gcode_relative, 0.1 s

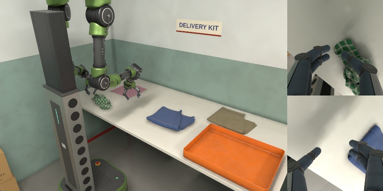R 368 -153 959, 25 0 -97, 77 -61 20, 64, tips 0 -42 145, 12 40 147, -12 40 147. L 322 348 860, -2 2 -100, 73 -68 -3, 25, tips 0 22 146, 12 -20 148, -12 -20 148. Base. Camera -708 -1268 1704, 66 61 -43, 67 -74 -2

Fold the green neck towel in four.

T2 G91 G1 X1.2 Y-0.6 Z0.3 A-0.1 B-0.2 C-3.5 S54.8
T2 M100 (thumb) 0.0 0.9 0.0
